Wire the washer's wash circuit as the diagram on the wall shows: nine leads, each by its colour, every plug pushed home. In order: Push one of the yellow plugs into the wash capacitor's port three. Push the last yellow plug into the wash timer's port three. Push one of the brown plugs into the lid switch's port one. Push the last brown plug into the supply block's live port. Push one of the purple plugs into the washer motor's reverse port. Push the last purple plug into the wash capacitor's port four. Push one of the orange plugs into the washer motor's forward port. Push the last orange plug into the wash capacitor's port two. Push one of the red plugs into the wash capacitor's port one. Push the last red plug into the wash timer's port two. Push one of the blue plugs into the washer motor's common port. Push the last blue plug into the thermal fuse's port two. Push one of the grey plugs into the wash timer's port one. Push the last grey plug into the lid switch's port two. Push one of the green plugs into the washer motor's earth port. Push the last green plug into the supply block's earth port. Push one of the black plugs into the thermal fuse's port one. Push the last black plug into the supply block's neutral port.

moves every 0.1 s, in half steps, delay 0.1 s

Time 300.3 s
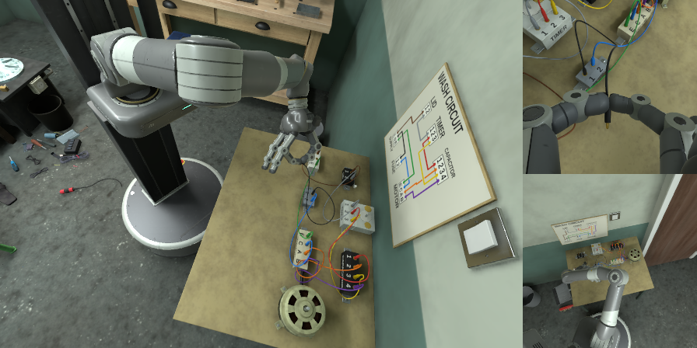C557 R550659361518570431406491466000t500488658i530616664m500507660r470615664e488564337

R545496543472514493500e570502617
R549502545473518491500e566516622
R550510549474522493500e563536625
R552518548476522496500
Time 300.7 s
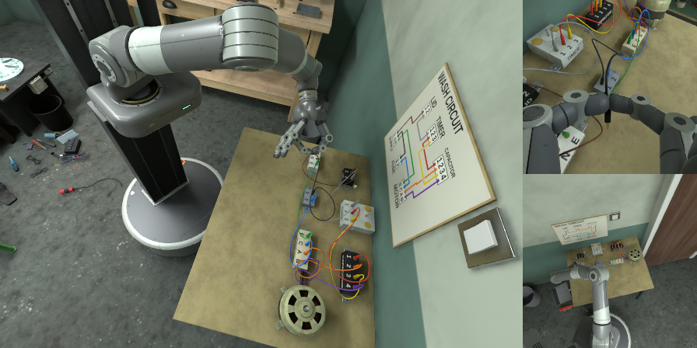C557 R562657371511551415402492482000t500488658i530616664m500507660r470615664e506567370

R550522547476522496500
R544528541479520497500
R535534532481514498500i500499501m500494497r500500501
R524544517481508498500t500504498i500497502m500493496r500499501e518582569
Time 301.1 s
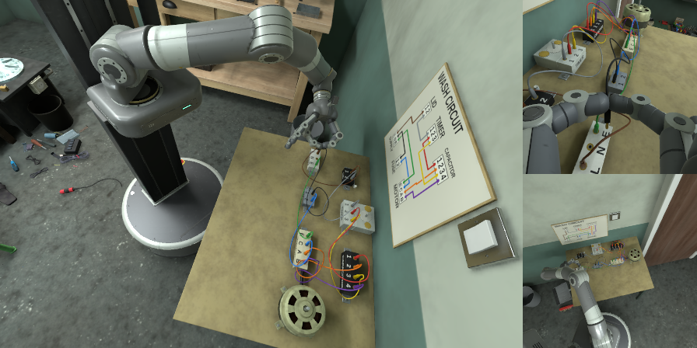C557 R571662380498536407400492499000t500488658i530616664m500507660r470615664e513578391

R513552505481504498500i500496503r500497502
R505544497487502500500t500505497i500496503m500492495r500496503
hold
R499502498500498500500t500506497i500497502m500490494r500497502
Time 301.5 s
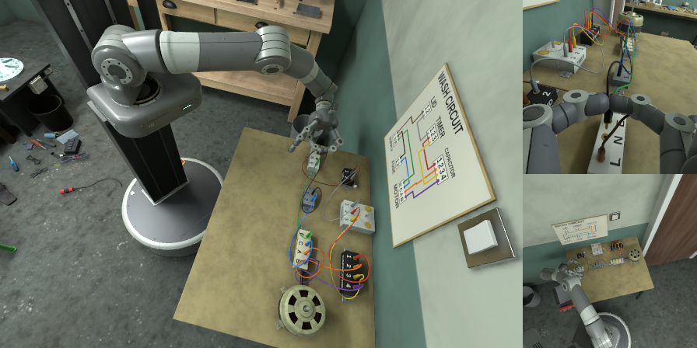C557 R575671382493524403400493506000t500488658i530613666m500507660r470613666e516594404

Ri500496502r500496502
hold
Rt500507496i500496502m500488493r500497502
R498508501t500508495i500497502m500487492r500497502
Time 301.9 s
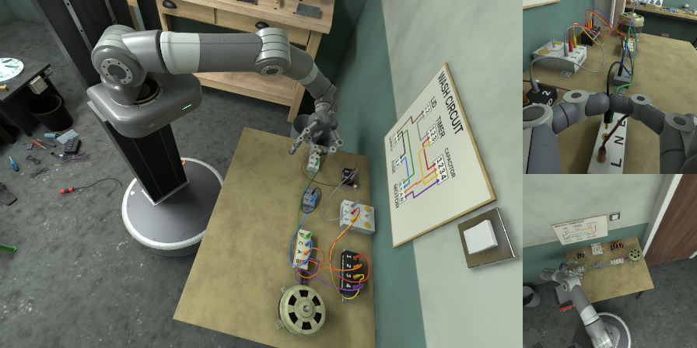C557 R575672382493523403400492505000t500488658i530608669m500507660r470608669e516594404

R500522504i500497502r500496503
R501528502t500509495i500496502m500486491r500496502
R499524494i500496502m500485491r500496502
R497516493
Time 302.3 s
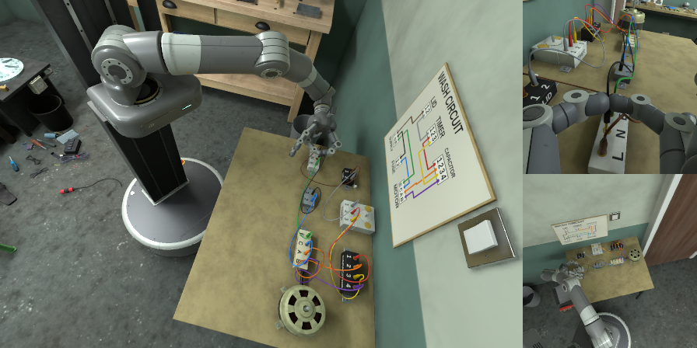C557 R575675383493523403400493505000t500488658i530605671m500507660r470605671e516598405

R497508499t500510494i500497502m500484489r500497502
R498504510t500511494i500496502m500483489r500496502
R498506519
R497508526t500512493i500496502m500481488r500496502
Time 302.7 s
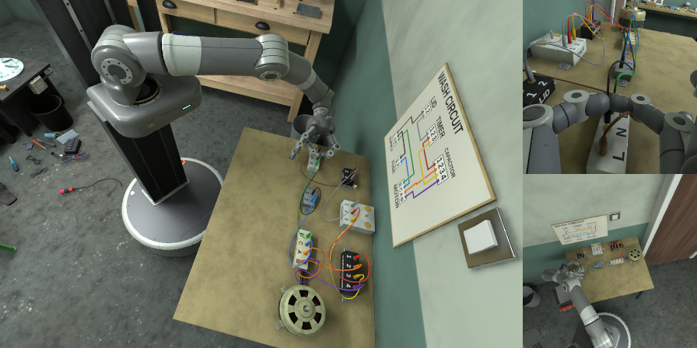C557 R575677382494523403400493505000t500488658i530600673m500507661r470600673e516599406

R495510531t500512492i500496502m500480486r500496502
R496510529
R496514520
R497512508t500511493m500483489
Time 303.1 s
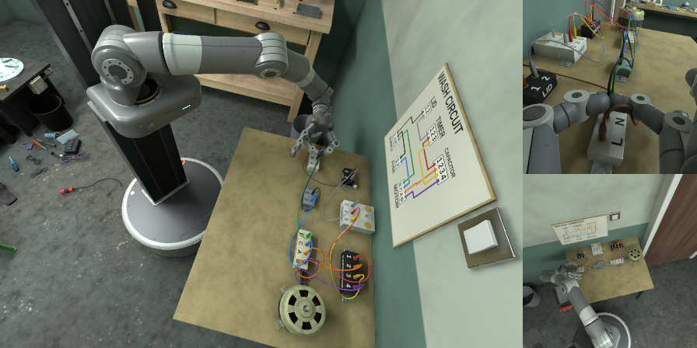C557 R575678386493523403400493505000t500488659i530597675m500507661r470597675e516600409

Rt500508495i500503499m500487492r500503499
Rt500506496i500507497m500491494r500507497
Rt500505497i500511495m500493496r500511494
Ri500512494r500512493
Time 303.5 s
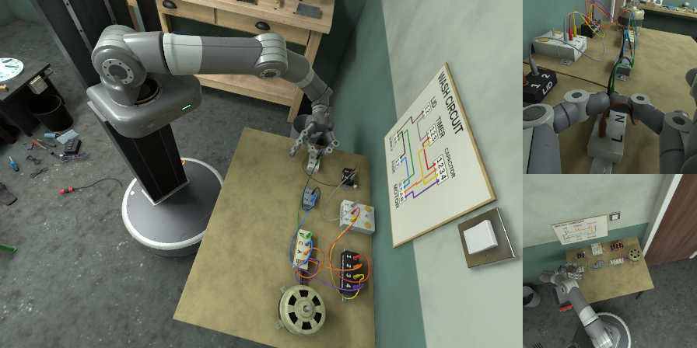C557 R575678386494523403400493505000t500488659i530599674m500507661r470599674e516601409

R498512510i500511493r500511493
R497516512i500508494r500509494
R497524512i500505496r500506496
R496530511m500491495
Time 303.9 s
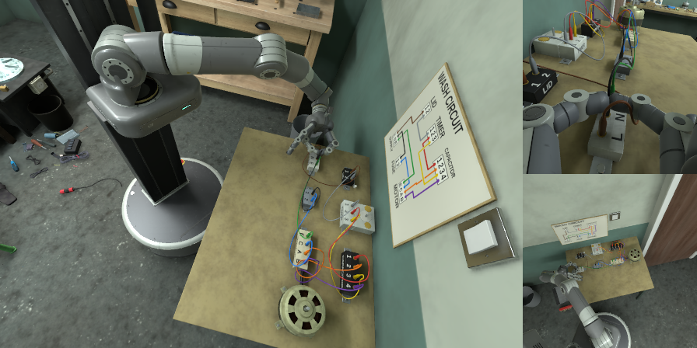C557 R575678387494523403400493505000t500488660i530612667m500508662r470612667e516602410

R494534512t500506495m500490494r500501499
hold
Rt500507495i500499501m500488493r500498501
R494532514
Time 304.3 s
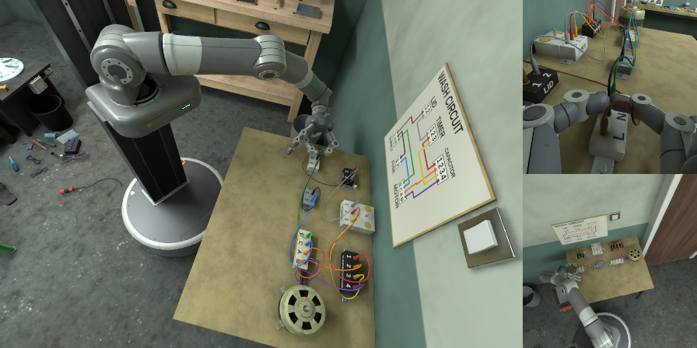C557 R575679387494522403400494505000t500488660i530615665m500508662r470614665e516603410

Rt500508494i500497502m500487492r500498502
R494522514i500497502m500486491r500498502
R494504514t500509494i500496502m500485491r500497502e503496496
R494498512t500507494i500499500m500488492r500499501e500492496
R496498511t500501496i500506496m500498495r500506496
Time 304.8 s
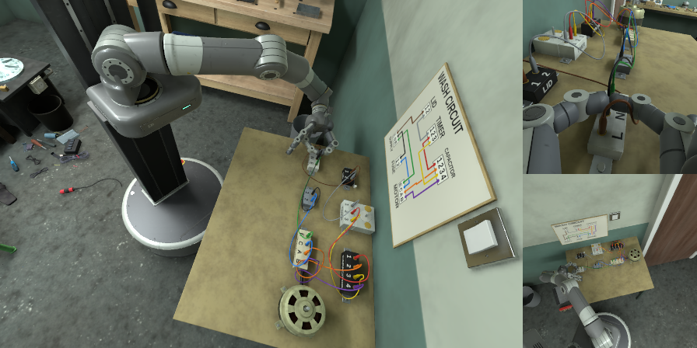C557 R574679387493523403400493505000t500487660i530610668m500508662r470611668e516601409

Rt500494497i500513491m500507497r500512491
R499498512t500493497i500513490m500511498r500511491
R499498507t500493499m500511501
R499500498t500495500r500505496
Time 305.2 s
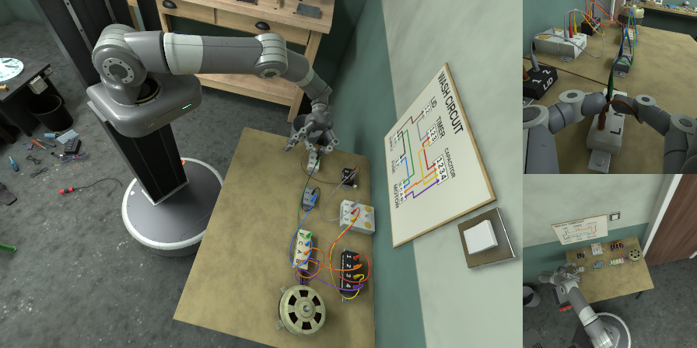C557 R574678389494523403400492505011t500481658i530622660m500516659r470621661e516601410

Rt500498500m500502501r500505496
Ri500503497
R500484504502500499500t500492500i500503497m500508500r500501499
R500460509504500500500t500485501i500503497m500515500r500501499
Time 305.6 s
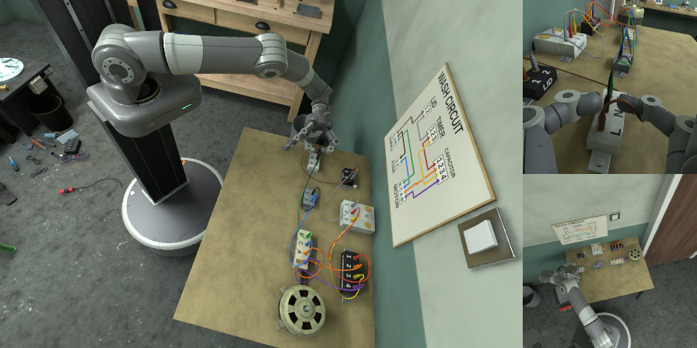C557 R574678388493524403400492505015t500479658i530620661m500518660r470624658e516601410

R499440516511498499500i500503497
R496428524515496499500t500490500i500503497e493420477
R488440521513488500500i500503497
R480468514507474501500t500498500i500503497
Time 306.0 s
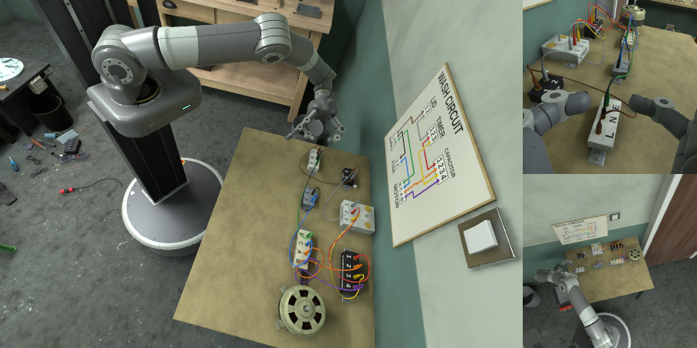C557 R574665393497532405400493501043t500466658i530617663m500532660r470623658e515587407

R474484510502466499500
R472488511500464500500i500505496e490454461
R474488510500464500500e490462456
R473488509500464500500e489466459
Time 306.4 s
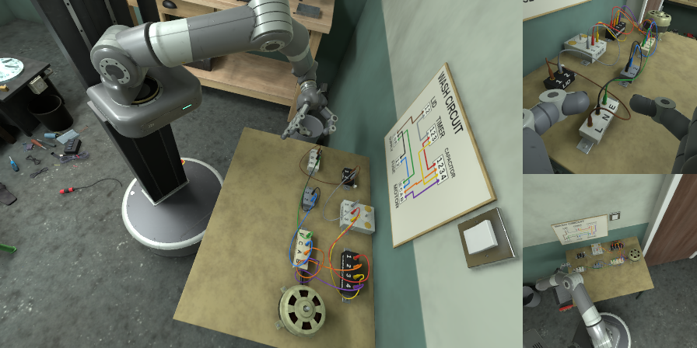C557 R569661395522534409404493474045t500464658i530617664m500533660r470623658e512574398

R473490509500464500500i500505496e487468460
R473488509500464500500i500505496e486470462
R469488510500466500500e485472465
R464490513500466500500e485474465
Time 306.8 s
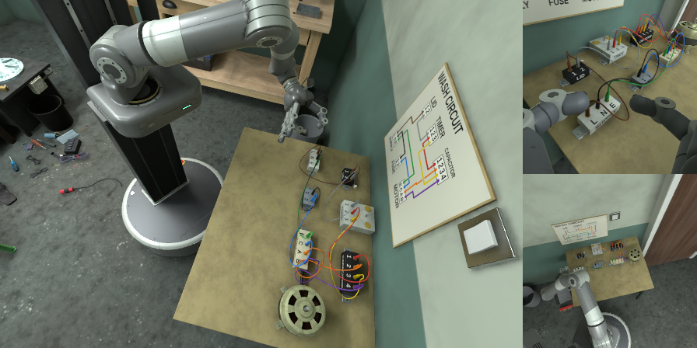C557 R563658398547534419415494448045t500464658i530623659m500533660r470623658e509566388

R456488515500468500500e484472472
R445488520500470500500e484470485
R431486527502472499500e483466502
R420486532502474499500e484464517
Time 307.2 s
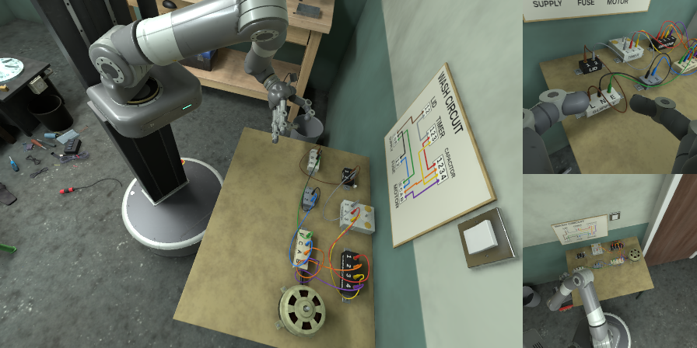C557 R550655403568534436433495426045t500464658i530625657m500533660r470623658e505557382

R438490523500482500500e488474521
R473496509e495490513
hold
hold
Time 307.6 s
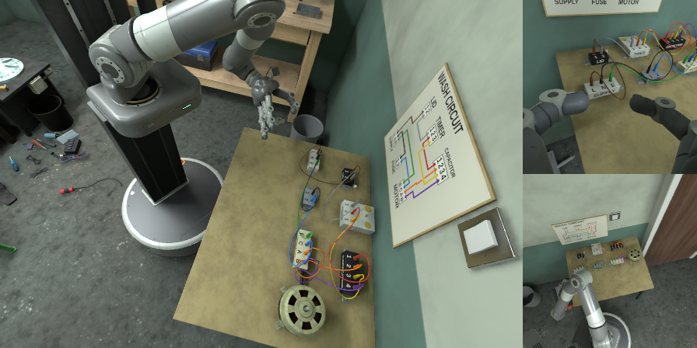C557 R542654406574534442439495421045t500464658i530625657m500533660r470623658e503554385

hold
R498500501
hold
hold
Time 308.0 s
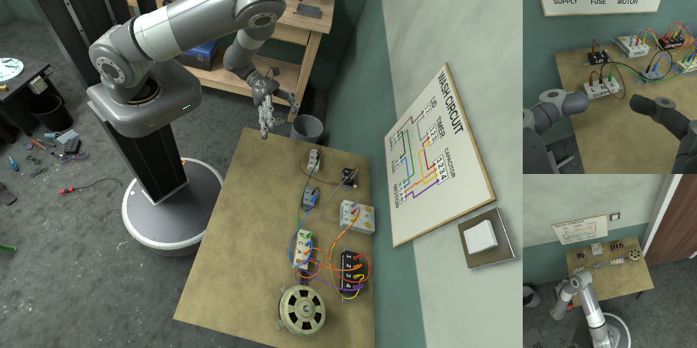C557 R542654407573534441439495421045t500464658i530625657m500533660r470623658e503554385

hold
hold
hold
hold
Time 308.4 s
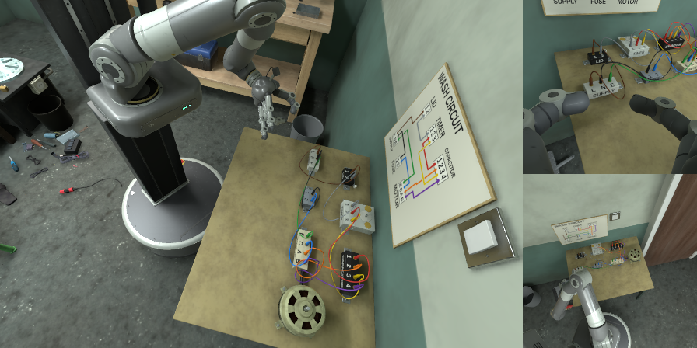C557 R542654407573534441439495421045t500464658i530625657m500533660r470623658e503554385

hold
hold
hold
hold
